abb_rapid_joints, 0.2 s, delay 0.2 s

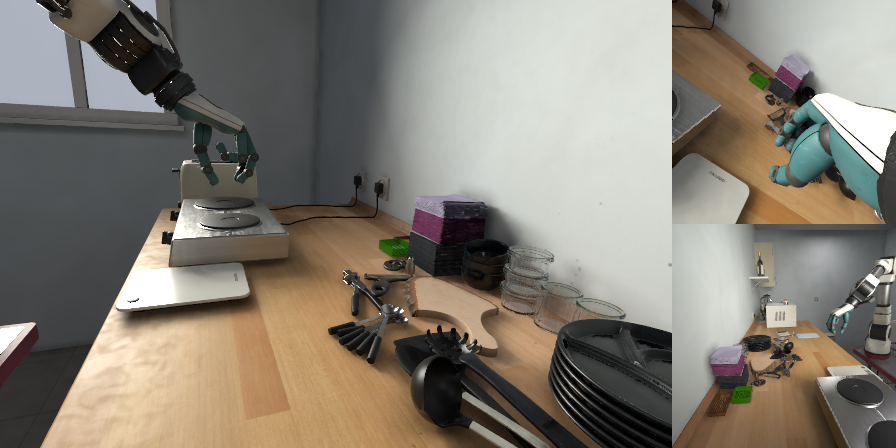R joints -42 1 -1 116 -45 36 69, 702 188 232, 9 1 -100, 99 7 9, 27, tips 15 25 125, 24 66 125, 6 68 126, -10 40 66. Camera 668 -440 314, 35 90 -26, 94 -35 5
MoveAbsJ [-42.1,0.7,-0.6,116.3,-44.8,35.7,68.5], vmax, fine, tool0;
g_MoveTo 27.5;
Set_thumb [15.1,24.6,124.6];
Set_index [23.9,65.7,125.5];
Set_middle [6.0,68.4,125.5];
Set_ring [-10.1,40.1,66.4];

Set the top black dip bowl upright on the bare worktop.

MoveAbsJ [-35.4,8.2,-4.6,111.0,-45.5,24.4,60.8], vmax, fine, tool0;
g_MoveTo 13.1;
Set_thumb [16.1,36.2,122.6];
Set_index [22.9,60.1,124.4];
Set_middle [6.0,61.3,123.6];
Set_ring [-10.2,40.1,63.4];
